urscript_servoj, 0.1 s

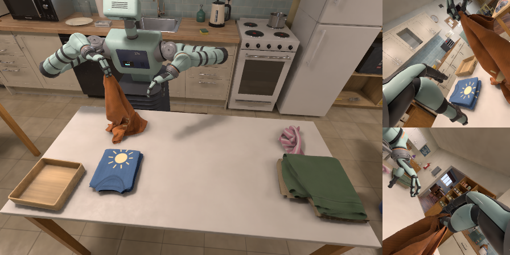R joints 84 47 -32 120 80 -76 59, 497 16 1156, 36 43 -83, 54 63 56, 0, tips 13 41 101, 19 49 105, 4 47 104. L joints 49 93 -20 124 105 -45 23, 502 224 1072, 32 -27 -91, -70 59 -42, 78, tips 12 7 104, 17 -82 106, 3 -86 106. Torso joints 188. Base. Camera 1262 443 1610, -72 -4 -70, -8 100 2
servoj([1.4596, 0.8253, -0.5665, 2.0913, 1.3965, -1.3281, 1.0343]) # right
rq_move(255) # right
set_thumb([0.013, 0.041, 0.101]) # right
set_index([0.019, 0.049, 0.105]) # right
set_middle([0.004, 0.047, 0.104]) # right
servoj([0.8541, 1.6255, -0.3424, 2.1574, 1.8342, -0.7909, 0.4066]) # left
rq_move(9) # left
set_thumb([0.012, 0.007, 0.104]) # left
set_index([0.017, -0.082, 0.106]) # left
set_middle([0.003, -0.086, 0.106]) # left
set_torso([0.188])
set_base([0.000, 0.000, 0.0000])

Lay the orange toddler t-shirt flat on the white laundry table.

servoj([1.4899, 0.8058, -0.5390, 2.0650, 1.3392, -1.3042, 1.0409]) # right
set_thumb([0.016, 0.063, 0.088]) # right
set_index([0.017, 0.028, 0.095]) # right
set_middle([0.004, 0.039, 0.100]) # right
servoj([0.7085, 1.6783, -0.2322, 2.1623, 1.8946, -0.6410, 0.2586]) # left
rq_move(7) # left
set_thumb([0.012, 0.007, 0.105]) # left
set_index([0.018, -0.086, 0.105]) # left
set_base([0.000, 0.000, -0.0001])
